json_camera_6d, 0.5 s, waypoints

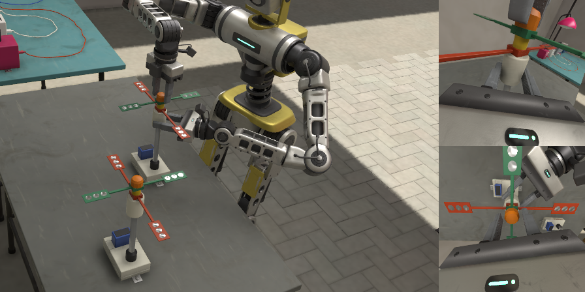R -173 -153 1614, -15 80 59, 71 50 -50, 42. L -186 -80 1668, -97 -19 13, 22 -56 80, 42. Base. Camera 1177, 15 -79 -59
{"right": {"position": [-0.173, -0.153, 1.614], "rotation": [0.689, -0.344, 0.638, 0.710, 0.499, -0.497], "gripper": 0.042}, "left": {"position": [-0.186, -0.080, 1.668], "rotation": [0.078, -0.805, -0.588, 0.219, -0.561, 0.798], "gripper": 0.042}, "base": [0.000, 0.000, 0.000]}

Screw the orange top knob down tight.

{"right": {"position": [-0.173, -0.153, 1.614], "rotation": [0.693, -0.341, 0.635, 0.706, 0.501, -0.501], "gripper": 0.000}, "left": {"position": [-0.186, -0.080, 1.668], "rotation": [0.082, -0.811, -0.580, 0.217, -0.553, 0.804], "gripper": 0.032}, "base": [-0.001, 0.000, 0.000]}
